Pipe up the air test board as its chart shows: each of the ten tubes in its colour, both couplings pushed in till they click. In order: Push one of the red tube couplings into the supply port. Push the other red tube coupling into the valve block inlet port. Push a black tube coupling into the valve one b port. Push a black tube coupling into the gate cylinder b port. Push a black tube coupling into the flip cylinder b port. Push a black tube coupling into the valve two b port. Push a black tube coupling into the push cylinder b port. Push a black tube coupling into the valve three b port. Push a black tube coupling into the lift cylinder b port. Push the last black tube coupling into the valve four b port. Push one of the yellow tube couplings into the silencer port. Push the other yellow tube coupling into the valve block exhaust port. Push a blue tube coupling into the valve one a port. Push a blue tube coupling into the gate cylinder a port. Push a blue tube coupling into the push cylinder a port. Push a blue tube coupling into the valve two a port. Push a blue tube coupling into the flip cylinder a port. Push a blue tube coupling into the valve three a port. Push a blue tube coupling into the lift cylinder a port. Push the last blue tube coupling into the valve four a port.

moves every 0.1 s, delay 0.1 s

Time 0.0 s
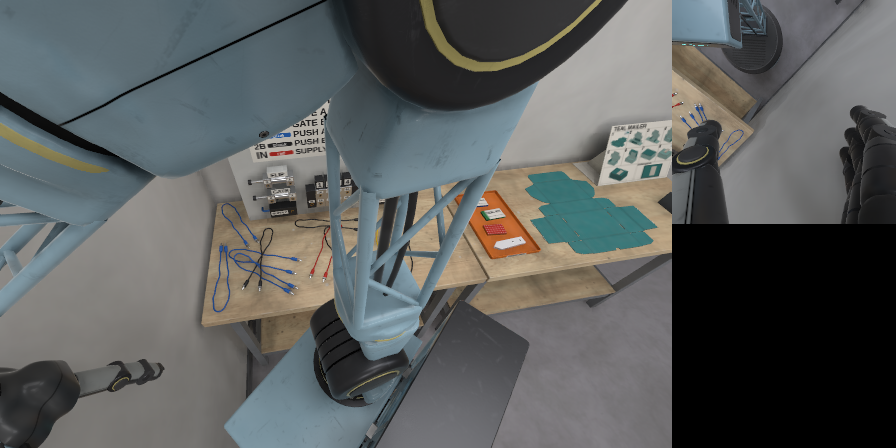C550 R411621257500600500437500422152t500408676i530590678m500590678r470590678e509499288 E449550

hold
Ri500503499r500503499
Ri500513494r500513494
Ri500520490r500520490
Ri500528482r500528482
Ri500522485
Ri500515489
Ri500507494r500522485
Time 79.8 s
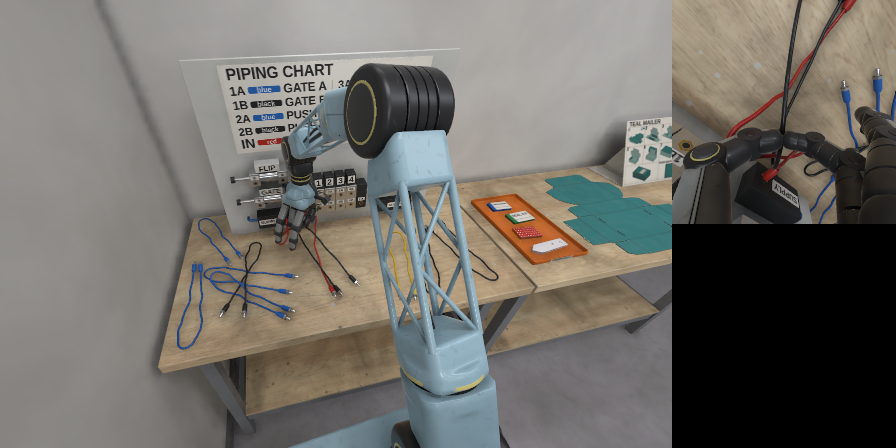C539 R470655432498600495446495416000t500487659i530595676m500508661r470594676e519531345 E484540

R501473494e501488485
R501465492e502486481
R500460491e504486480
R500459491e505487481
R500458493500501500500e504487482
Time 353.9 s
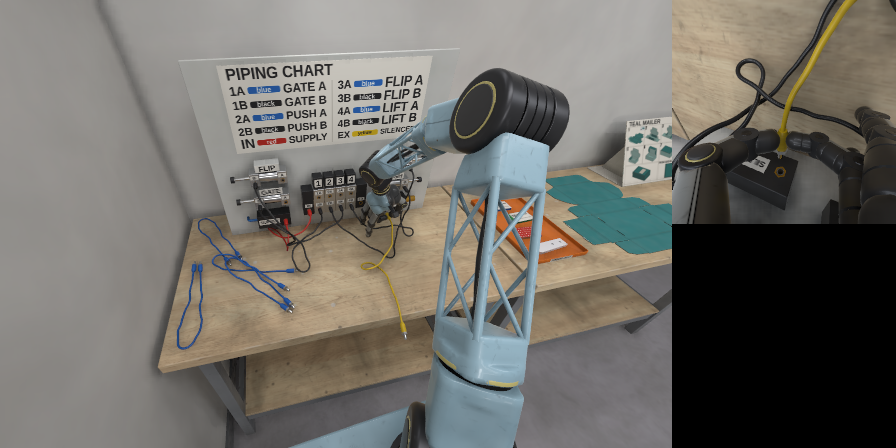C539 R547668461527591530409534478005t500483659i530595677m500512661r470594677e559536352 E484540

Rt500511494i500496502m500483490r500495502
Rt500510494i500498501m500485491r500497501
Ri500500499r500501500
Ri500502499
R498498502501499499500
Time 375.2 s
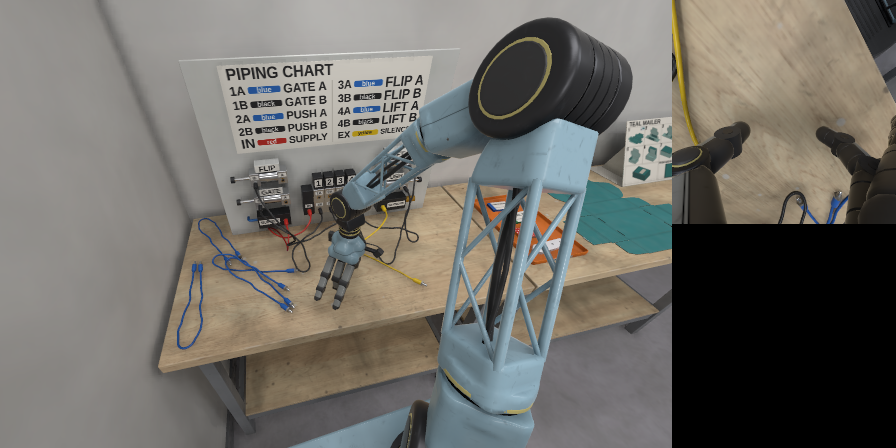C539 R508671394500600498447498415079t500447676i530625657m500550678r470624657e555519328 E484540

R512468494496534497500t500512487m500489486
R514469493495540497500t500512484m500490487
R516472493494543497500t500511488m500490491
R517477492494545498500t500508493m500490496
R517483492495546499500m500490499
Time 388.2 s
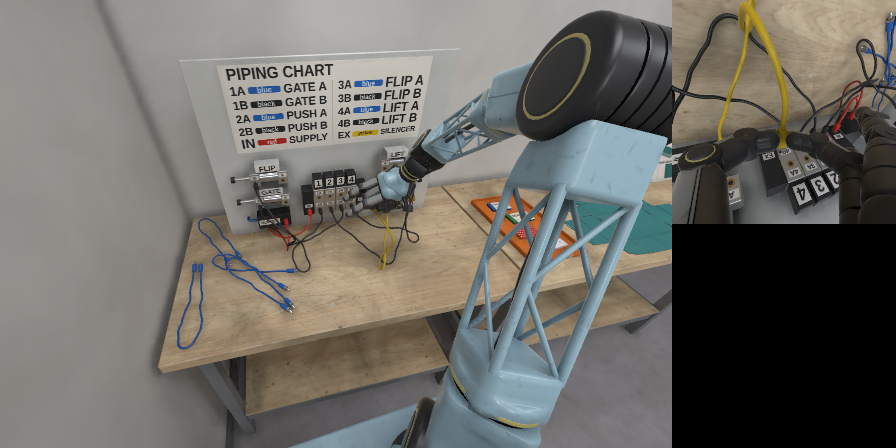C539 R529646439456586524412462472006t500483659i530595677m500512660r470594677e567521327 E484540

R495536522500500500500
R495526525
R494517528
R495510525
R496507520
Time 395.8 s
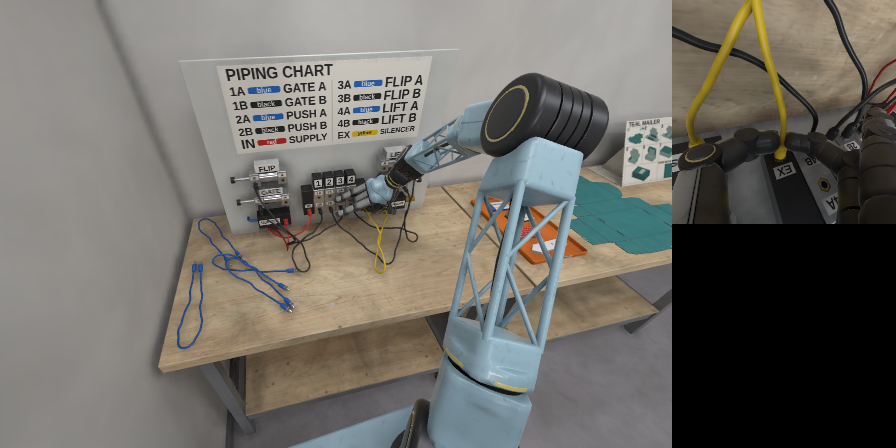C539 R523659462453584526413461469002t500484657i530605672m500510659r470602674e571537350 E484540

hold
R499499507
hold
hold
R499499506t500514492i500505496m500477485r500508495
R499499505t500509496i500510493m500487493
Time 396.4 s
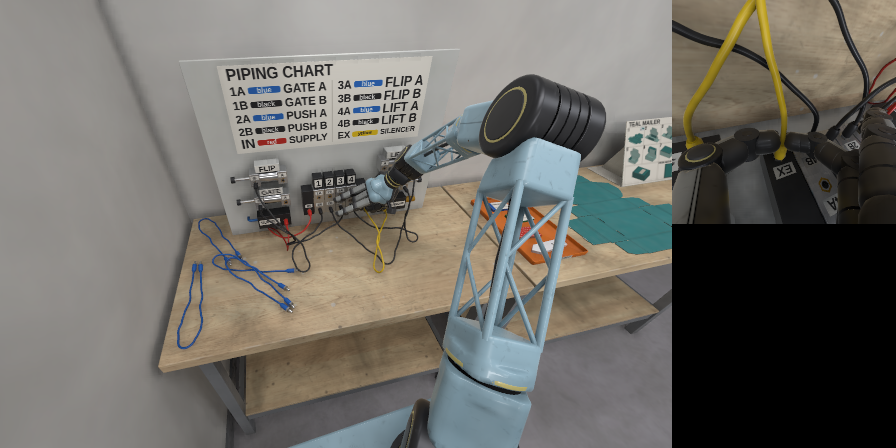C539 R522660463452584526414461468002t500484657i530605672m500510659r470603674e571538350 E484540

R499499503t500499500i500518487m500502500r500515489
R499499501t500493501i500516488m500511501r500518486
R500498499t500489501m500515501r500516487
R501498495t500488501m500515501r500512490
R503495488t500493500i500505496m500507500r500508493
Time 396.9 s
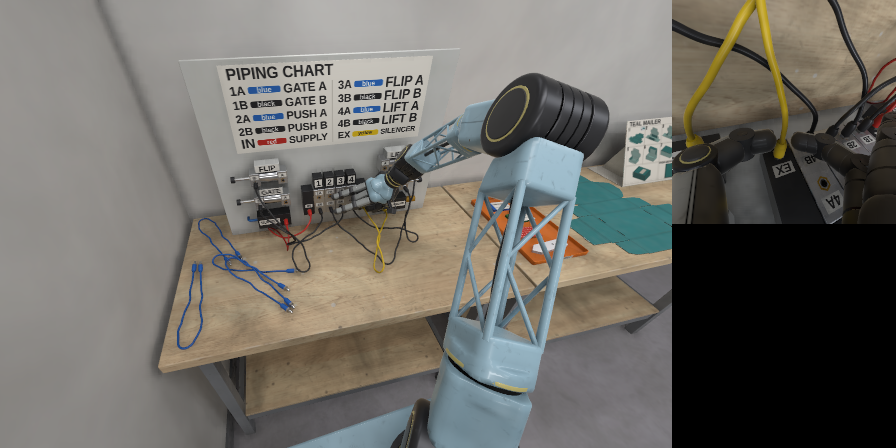C539 R523659461452584526414461468024t500475658i530620662m500523660r470620661e571537348 E484540

R504491482t500498500i500505496m500501500r500505496
R504483476t500501500m500498500r500504496
R502476470t500500501i500502498m500499500
R496471467499500499500t500496500i500502498m500504500r500501499
R489468466499500497500t500492500m500508500
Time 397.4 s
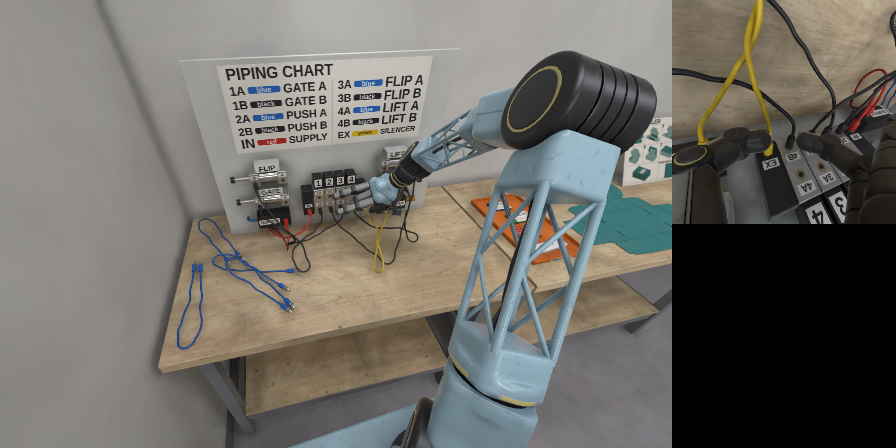C539 R523649448453584527413462468029t500473658i530622659m500525660r470625657e570526334 E484540

R478469467499500496500t500490502i500503497m500511502
R469472468498500496500t500489507m500512507
R463478469498500495500t500490509m500510509
R461483468498500494500
R459486466498500494500i500504496
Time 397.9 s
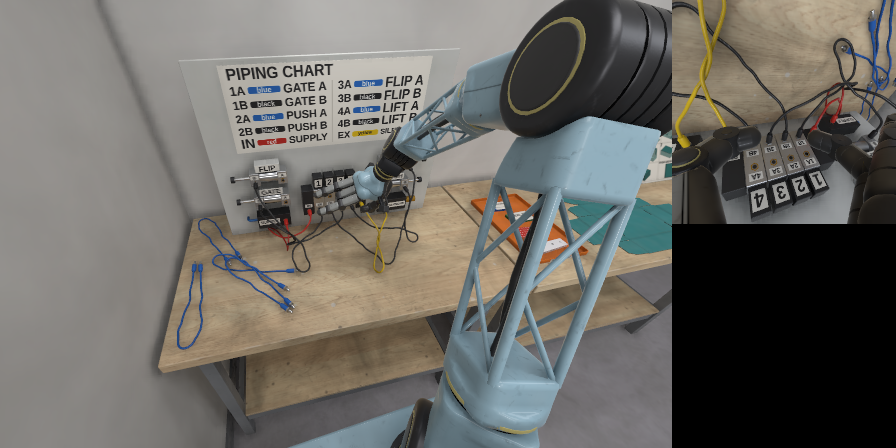C539 R507635430461588525410469469058t500458666i530622659m500541668r470625657e554513316 E484540

R458489466498500494500t500498502
R458491466497501494500t500498501
R458492466497501494500t500500499
R458491466498500494500
R458491466498500494500
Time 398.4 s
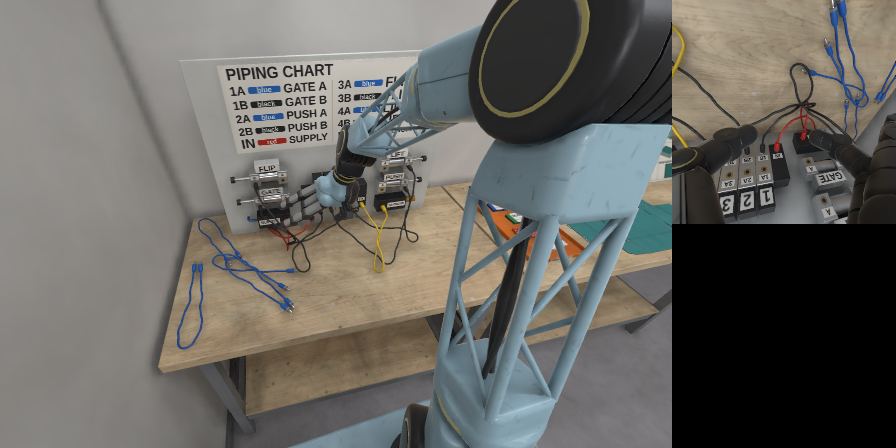C539 R485630411472593523407478472061t500456668i530622659m500541669r470625657e540507302 E484540

R458491466497501494500t500501499
R458492465497501494500
R458492466498501494500
R458491465498501494500
R458491466497501494500
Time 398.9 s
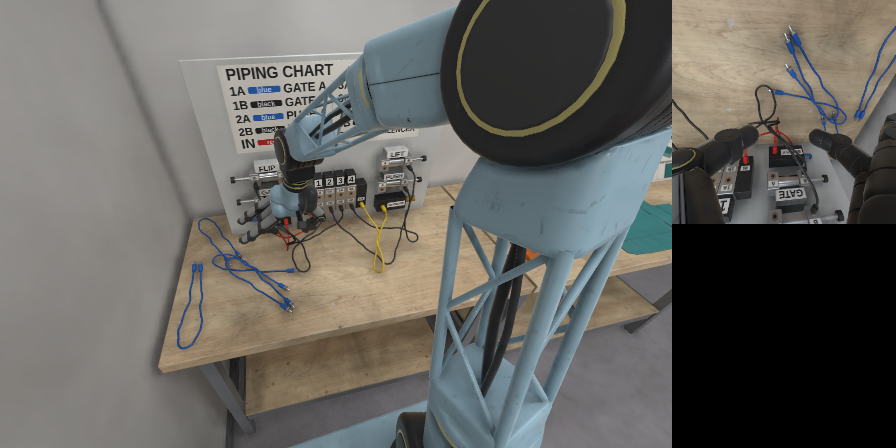C539 R462626391483597520404488475060t500457667i530622659m500541669r470625657e532505294 E484540

R458491467497501494500
R458491467497501495500
R459491466497501495500
R463491470498501495500
R469492475498501496500
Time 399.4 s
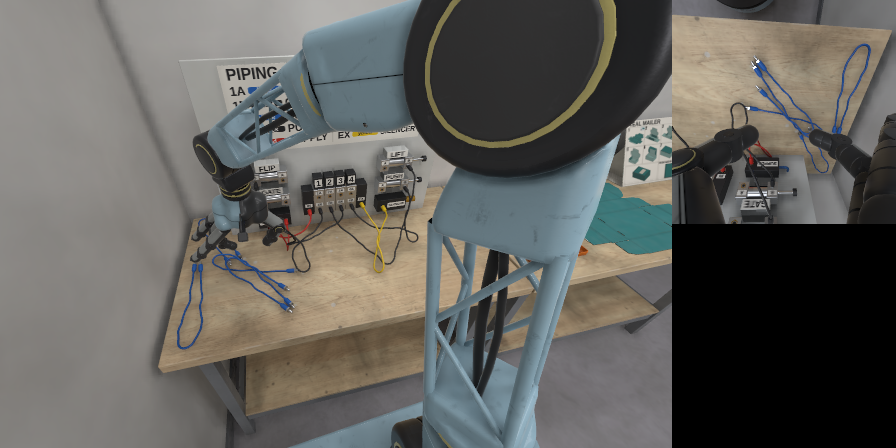C539 R440621373494599516403498477060t500457667i530622659m500541669r470625657e526506295 E484540

R478493482498501497500
R487495489
R494499495
hold
hold
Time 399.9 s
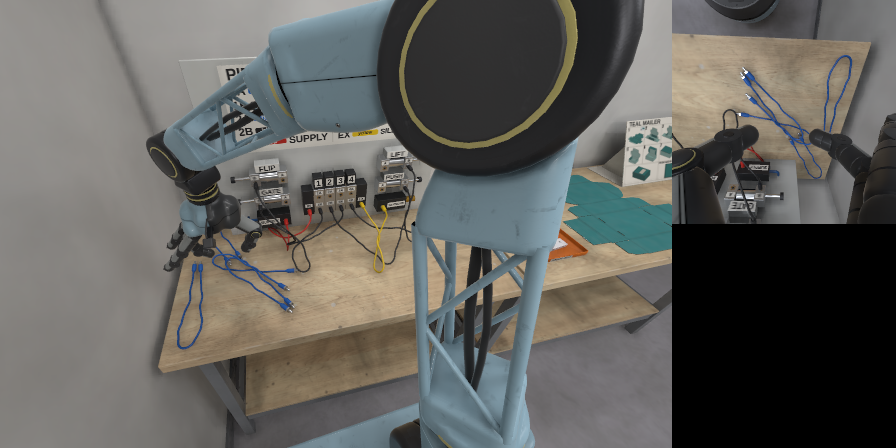C539 R433619367497599514402500478060t500457667i530622659m500541669r470625657e523507297 E484540

hold
R500500502495499499500t500501498i500503498m500498497
R498501504490498497500t500505492m500494492
R494506510486494496500t500508491m500492491
R489510515485488496500t500510493m500490494
R483516523487481496500t500508497m500490498e474524551
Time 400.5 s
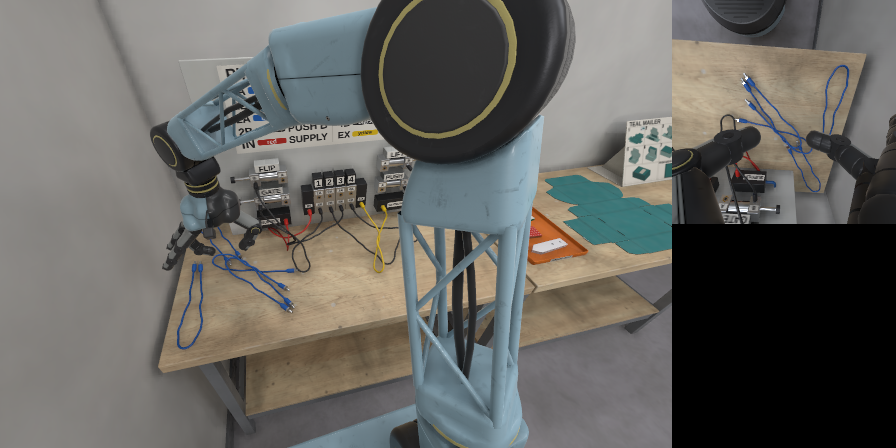C539 R432620370501600499404500471047t500463660i530624657m500534661r470625657e519512312 E484540

R477522530490475497500m500494499e464528546
R472526533494470498500t500504501m500495500e464531544
R471528535498467500500t500503501m500496500
R471528537500466501500t500504501m500497500
R470528537500466501500t500505499i500499501m500497498r500499501
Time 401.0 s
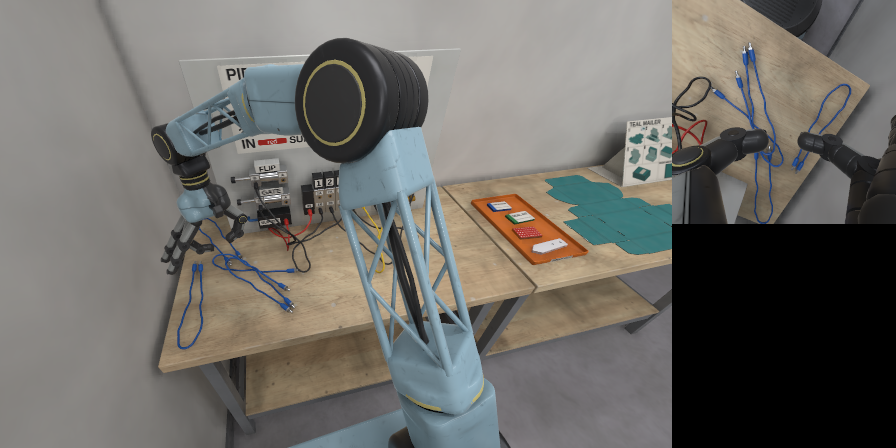C539 R418633387510599488433498426030t500471658i530625657m500525660r470625657e502530337 E484540

R470528536500467502500t500501500i500501500m500499500r500499500
R470527536501468503500i500500501m500498499
R469524536502470506500t500503498i500495504m500492497r500496503
R466522535501473508500t500501500i500499500m500501501r500501499
R467521533501478511500
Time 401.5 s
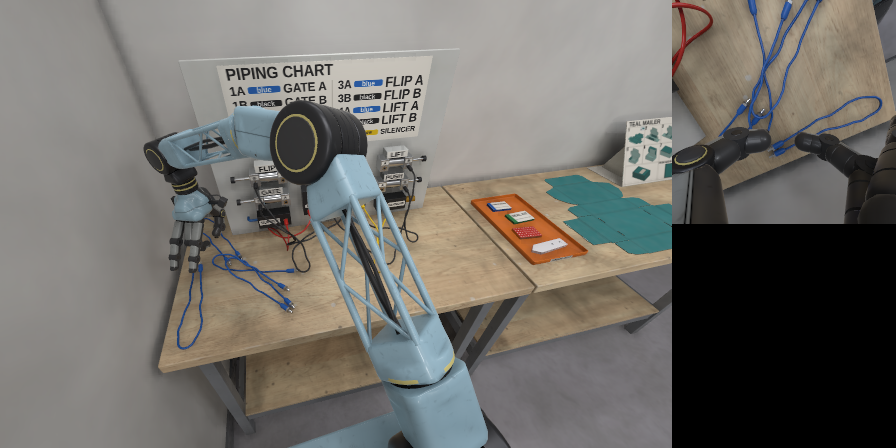C539 R401647407509599494487495401021t500474657i530622659m500519658r470622658e490551355 E484540

R468522530501482513500
R475522524501486512500i500502499
R482521518500490509500
R490517510500495506500r500501500
R495512504
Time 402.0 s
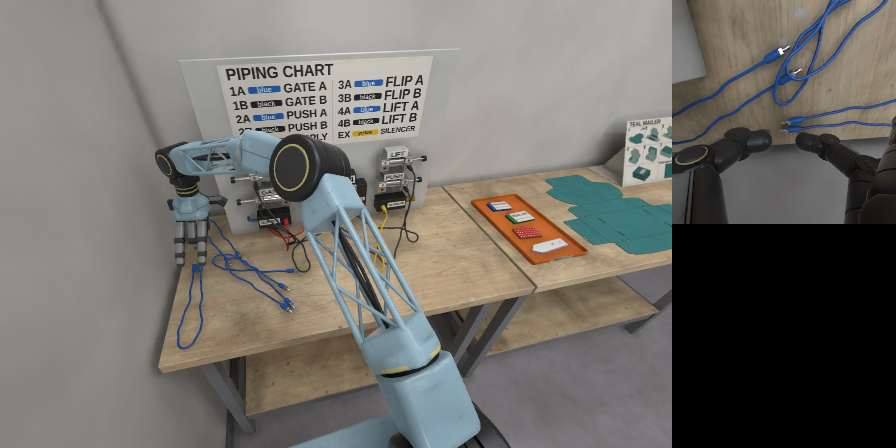C539 R387660420494600493516494402026t500474658i530625656m500523660r470624657e487566364 E484540

R499506501
R500502500
hold
hold
hold
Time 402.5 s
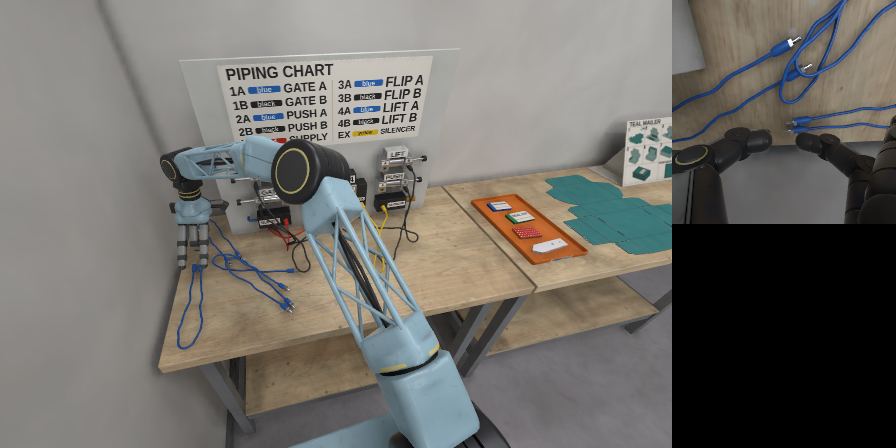C539 R387662420492599493516495401026t500474658i530625657m500524660r470625657e487566365 E484540

R503504501501500499500t500502500m500498500
R507510502501499498500t500502499m500496498r500499501
R511519502501499496500t500501500m500498500r500499500
R514526503501500495500t500502499i500499501m500496498
R513528503501500496500t500505498i500496504m500493497r500496503
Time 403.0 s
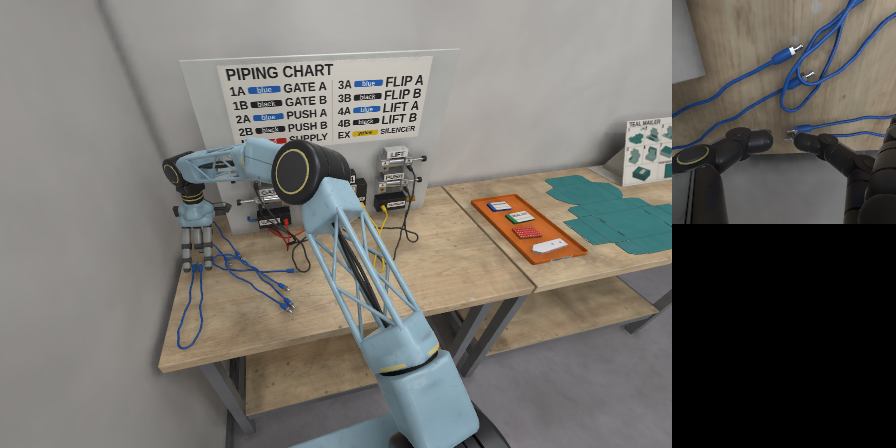C539 R390668421497600495517495402022t500476657i530625657m500521660r470623659e486568365 E484540

R511527503501500497500t500501500i500500499m500501500r500505496
R507522502501500498500i500501499r500505496
R502518500r500509492
R501512500m500502501r500504496
R501508500
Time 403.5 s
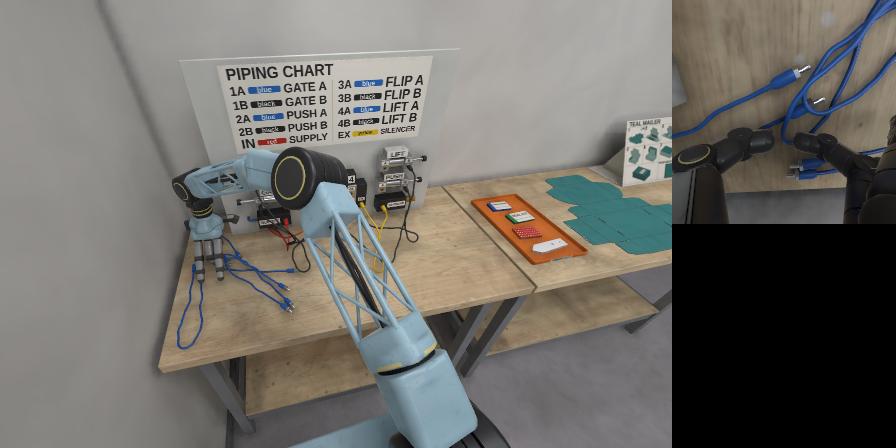C539 R394681422501600496517496402020t500477657i530625657m500521659r470624658e485572367 E484540

hold
hold
Rt500502500m500499500
Rt500505500m500496500
hold
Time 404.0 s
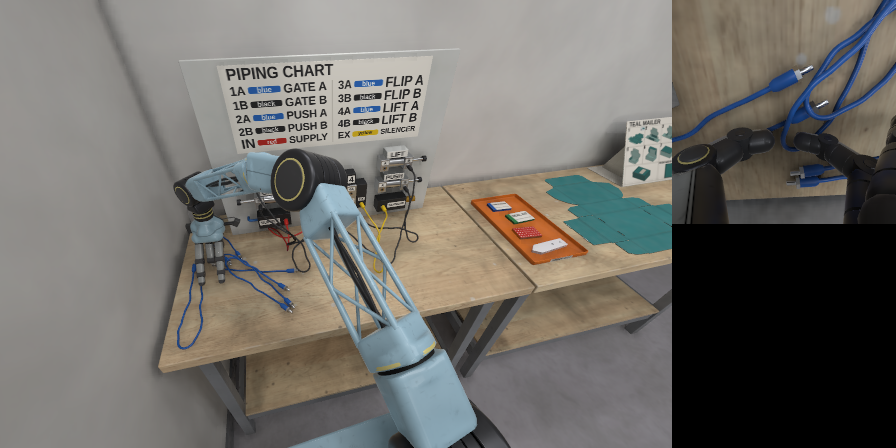C539 R394682422501600496517496401020t500477657i530625657m500521660r470625657e485572367 E484540

Rm500496500
Rt500503500m500495500
R500500500t500503500
Rt500503500m500496500
Rt500504500m500495500
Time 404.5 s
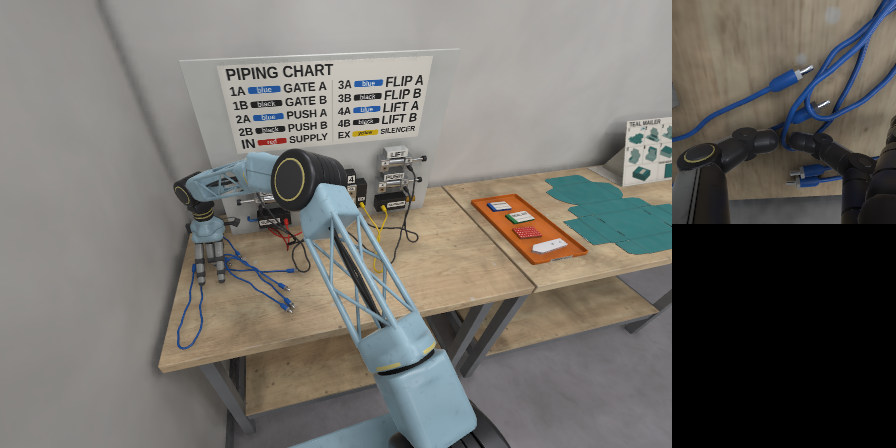C539 R394682422501600496517496401008t500483658i530625657m500514660r470625657e485572367 E484540

Rt500504500
Rt500504500m500495500
Rt500504500m500495500
Rt500502500m500495500
Rt500504498i500499501m500494497r500499501
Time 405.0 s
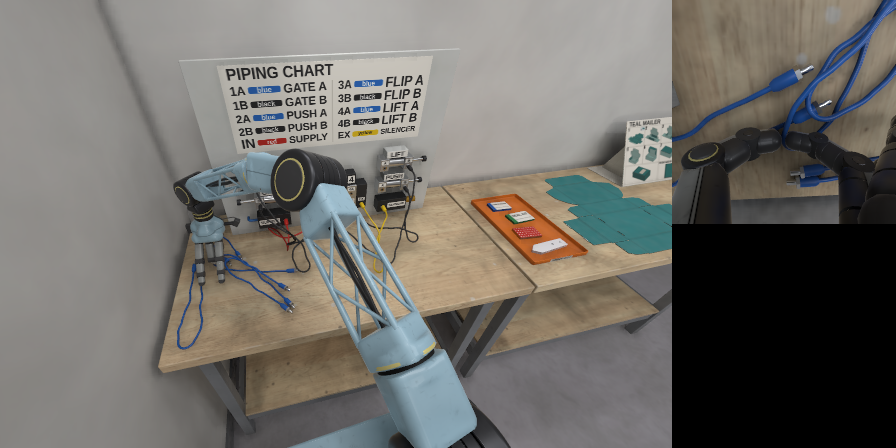C539 R394682422501600496517496401002t500485659i530625657m500511661r470625657e485572367 E484540

Rt500511493i500496504m500484489r500495505
Rt500517489i500493506m500475482r500493506
Rt500518487i500491507m500473480r500493506
Rt500517489i500490508m500475482r500492506
Ri500493505r500492506
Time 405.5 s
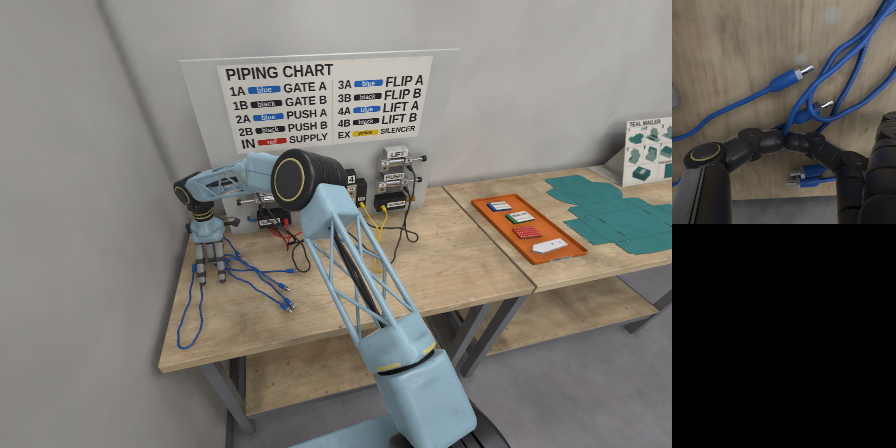C539 R394682422501600496517496401000t500488657i530614666m500507658r470618663e485572367 E484540

Ri500497502m500476483r500492506
Ri500498501r500492505
Ri500497502r500492505
Ri500496503r500493504
Ri500495503r500492504
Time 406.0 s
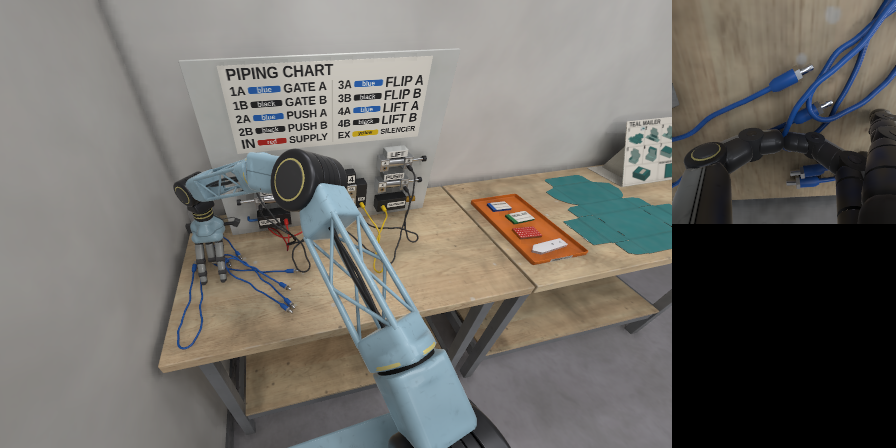C539 R394682422501600496517496401000t500488657i530608670m500507659r470606671e485572367 E484540

Ri500498501
Ri500501499r500494503
Ri500499500r500494503
R500499500i500497501r500494503
R500497500i500496502r500494503
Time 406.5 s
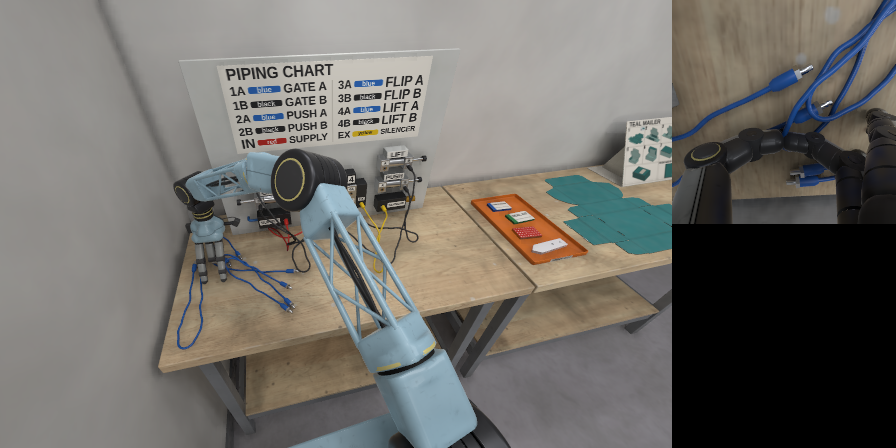C539 R394682422501600496517495402000t500488657i530605672m500507659r470601673e485572367 E484540

R500491500i500495502
R500484499i500495503r500496501
R500472496i500495502
R500464495i500496502
R499461494
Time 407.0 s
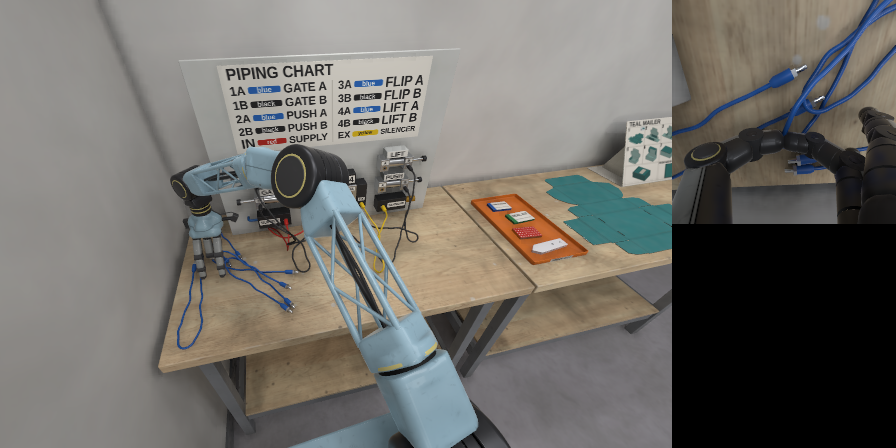C539 R394673421501600496517496401000t500489657i530597675m500507659r470594676e487566364 E484540

R499465494i500498501
R499474496
R500483498
R500492499
hold
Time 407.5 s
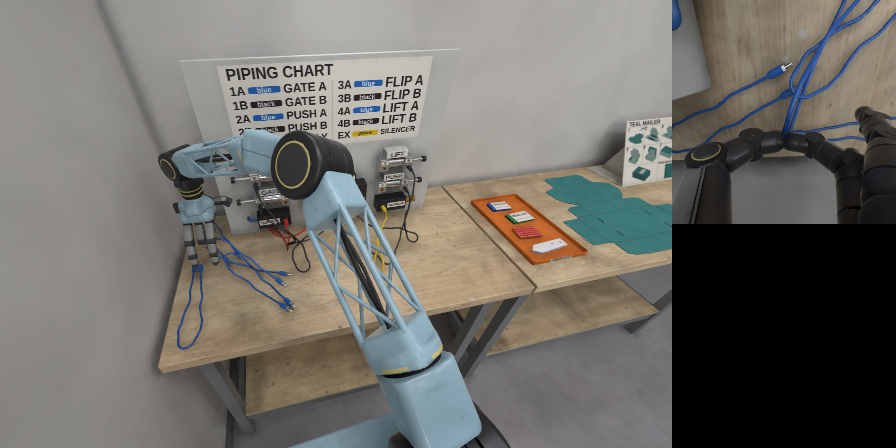C539 R394658419501600496517496402000t500489657i530595676m500507659r470594676e488561361 E484540

hold
hold
R501496499
R501491498
R501484497
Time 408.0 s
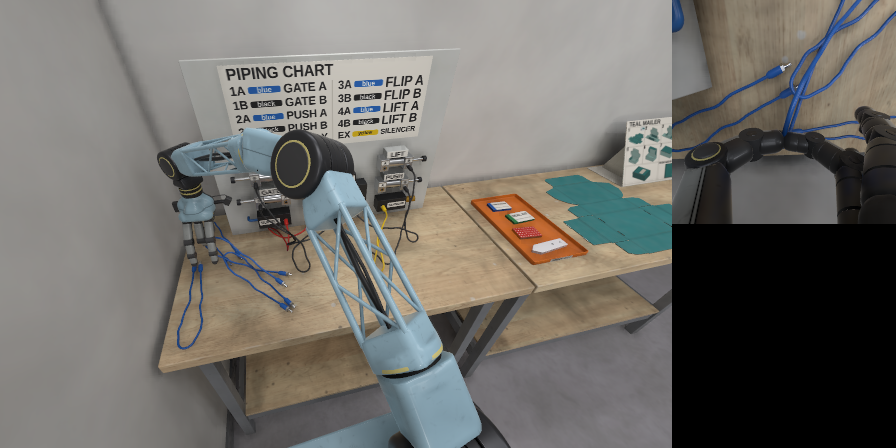C539 R394657419501600496517496402000t500489657i530595676m500507659r470594676e489560361 E484540

R502478496
R503470495
R504462493499501500500
R504457492499502499500
R504453492500503499500
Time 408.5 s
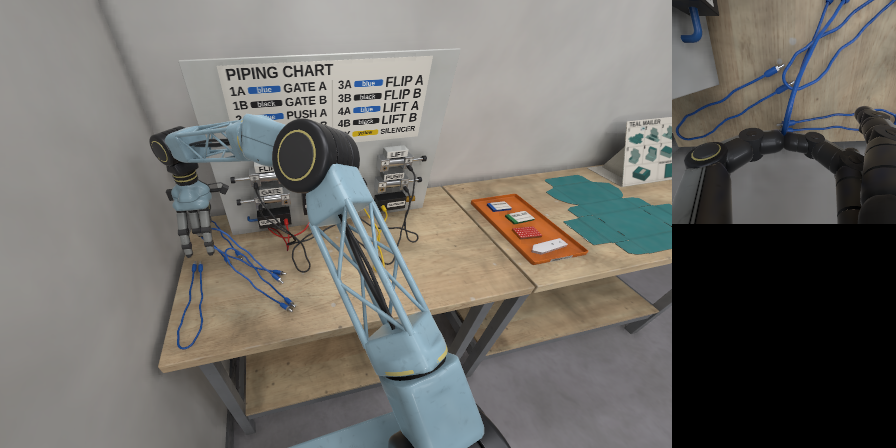C539 R395641416500600496516496401000t500489657i530595677m500507659r470594676e491552356 E484540

R505452491500504500500
R507451492500505500500
R508452494500508500500
R508453493499510499500
R509452493499511499500
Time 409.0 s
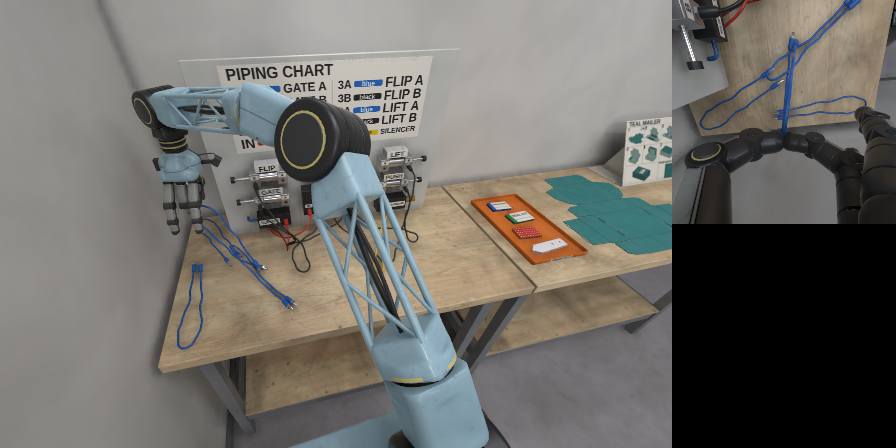C539 R399615412500600496505496400000t500489657i530595677m500507659r470594676e495542349 E484540

R509451494500512500500
R510452494500512500500
R510453494500512499500
R509457495500511499500
R508461495500510499500
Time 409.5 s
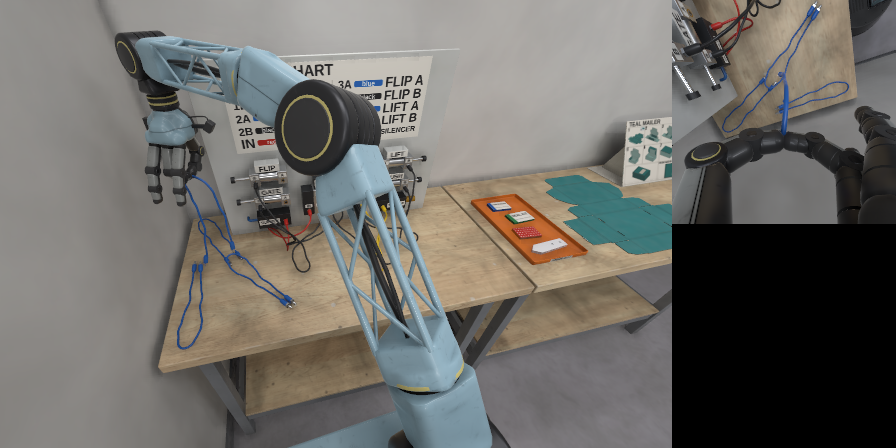C539 R404589408499600496482496402000t500489657i530595677m500507659r470594676e496535342 E484540

R507468496500508500500
R505475497500507500500
R504483498500505499500
R502490499
R501496500500501500500
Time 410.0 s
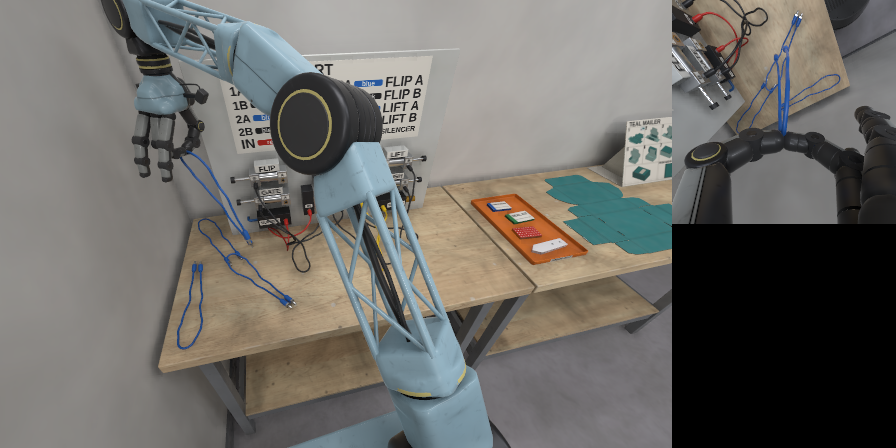C539 R407575406499600496470496405000t500489657i530595677m500507659r470594676e495534339 E484540

hold
R501499500
hold
hold
hold
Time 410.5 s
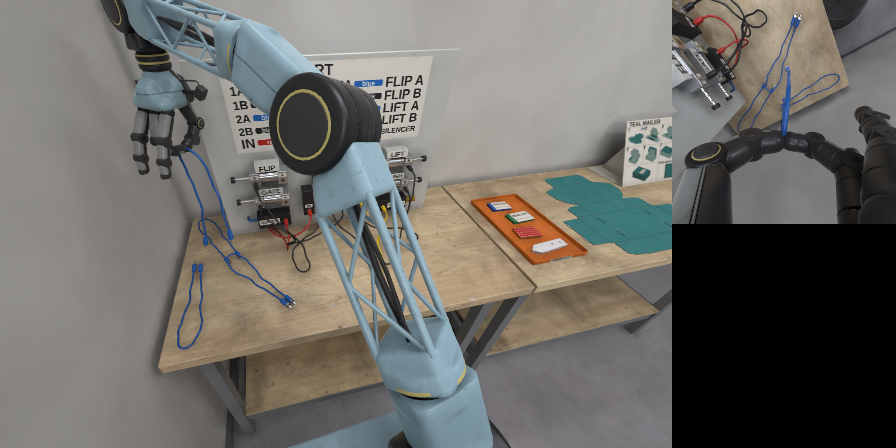C539 R407574406499600496469496405000t500489657i530595677m500507659r470594676e496534339 E484540

hold
hold
hold
R503500498
R506500496500501499500
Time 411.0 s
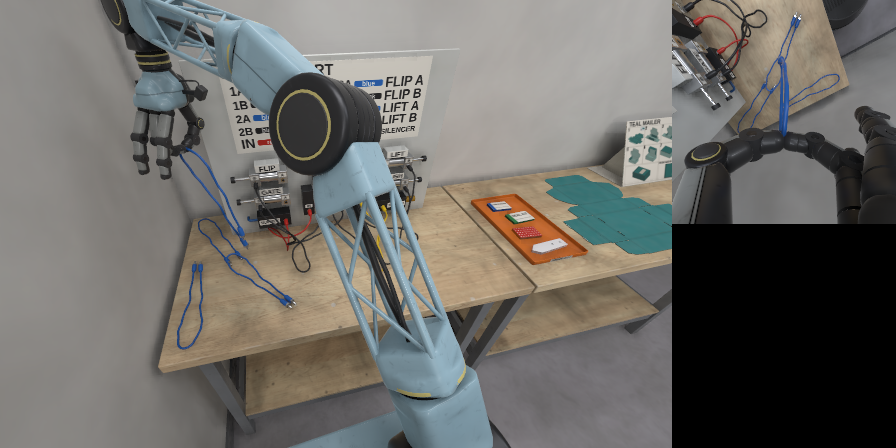C539 R407574406499600496469496405000t500489657i530595677m500507659r470594676e496533339 E484540

R512500492500502500500
R516500490500503500500
R523499486500504500500
R526499483500504500500e530479482
R532499479499505500500e533476476
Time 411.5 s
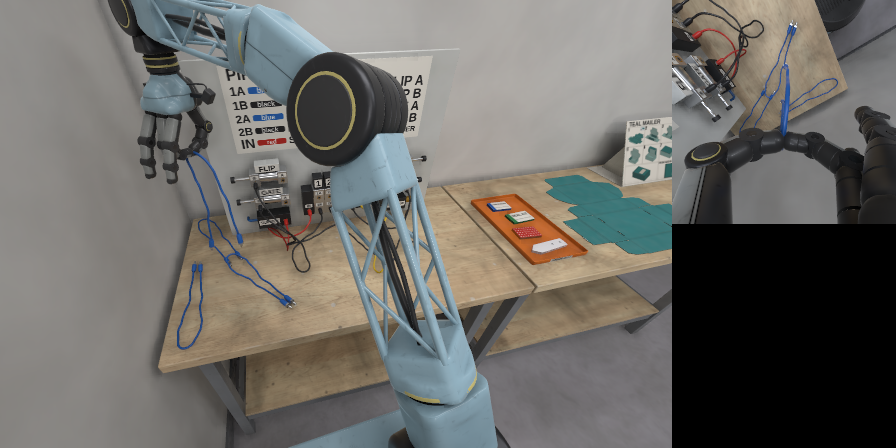C539 R416575401499600497464497407000t500489657i530595677m500507659r470594676e508524331 E484540

R537499476499506500500e533474467
R542500474500506500500
R546500474500507500500
R549500477499507499500
R549500481499507499500
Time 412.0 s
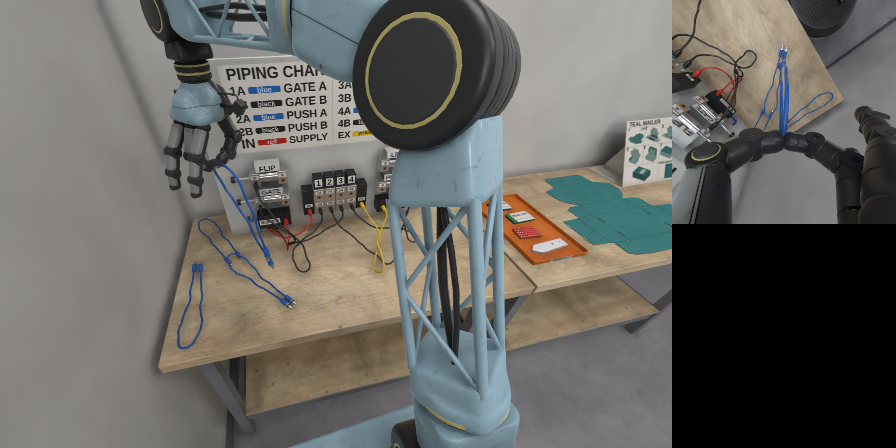C539 R438575388498600498454497411000t500489657i530595677m500507659r470594676e525510309 E484540

R550501486499506500500
R551500490499505499500
R552500495499505499500
R552501500499505499500
R554501504499504499500
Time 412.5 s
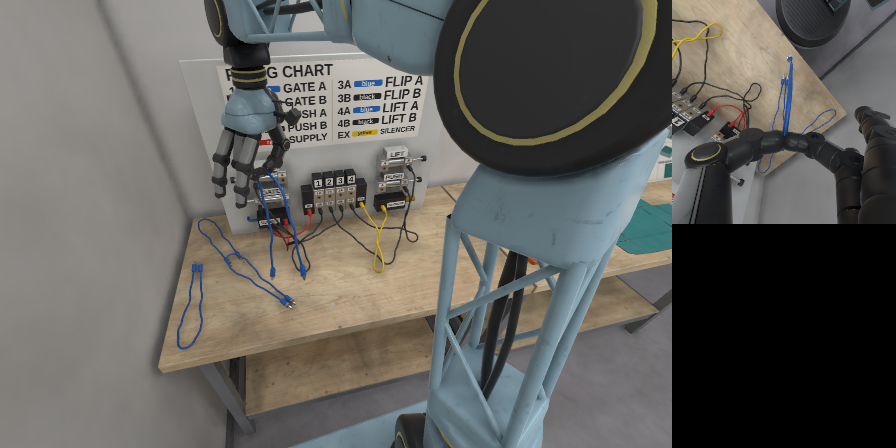C539 R465576382498600497444496417000t500489657i530595677m500507659r470594676e533504288 E484540

R555501508500504499500
R554501510500504499500
R554501511500503499500
R555501511499503499500
R555502511499504499500
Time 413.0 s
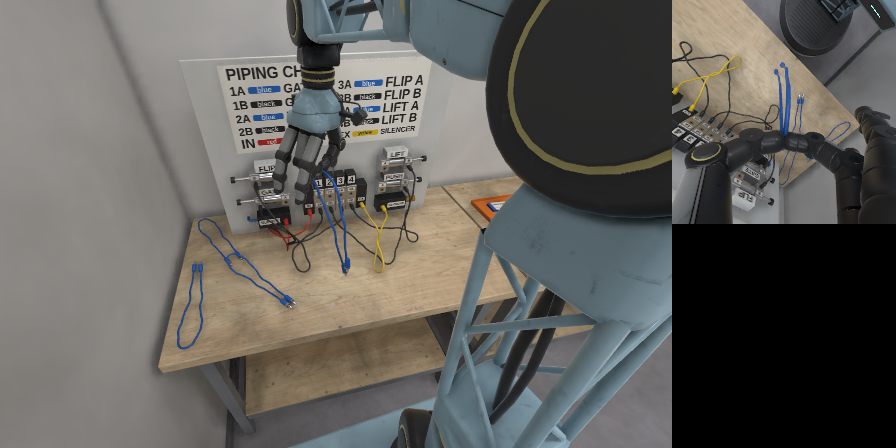C539 R495577387498600497439496421000t500489657i530595677m500507659r470594676e536503280 E484540

R554502511500504499500
R554501511500503499500
R555501511500503499500
R555502512500503499500
R555502511500504499500
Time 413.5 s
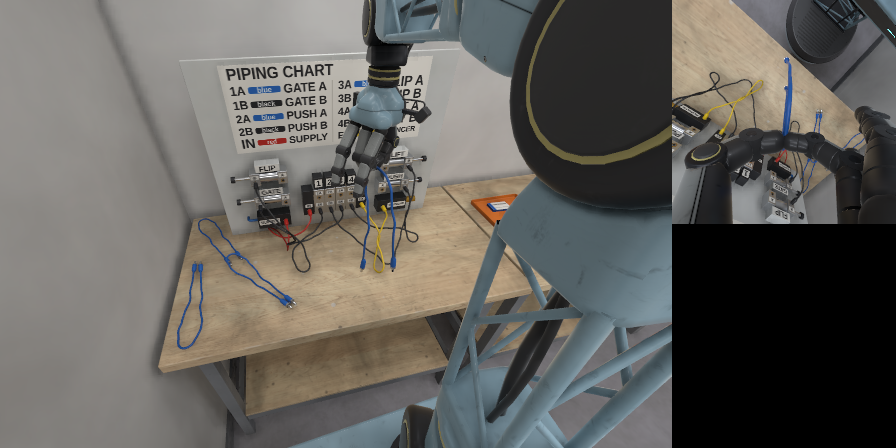C539 R525578393498600497434496425000t500489657i530595677m500507658r470594676e539503281 E484540

R554501511500504499500
R554501512500503499500
R554501513500503499500
R552502515500503500500
R550502518501503500500
